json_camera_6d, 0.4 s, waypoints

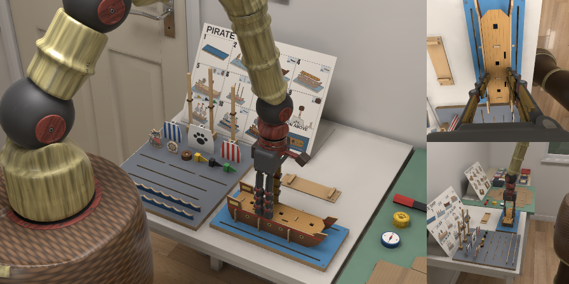R 136 147 1725, 1 81 58, -52 50 -69, 43. Base. Camera 1207, -2 -81 -59
{"arm": {"position": [0.136, 0.147, 1.725], "rotation": [0.857, 0.296, -0.422, -0.515, 0.503, -0.694], "gripper": 0.043}, "base": [0.000, 0.000, 0.000]}

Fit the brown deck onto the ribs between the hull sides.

{"arm": {"position": [0.135, 0.149, 1.725], "rotation": [0.858, 0.299, -0.417, -0.513, 0.510, -0.690], "gripper": 0.048}, "base": [0.000, 0.000, 0.001]}
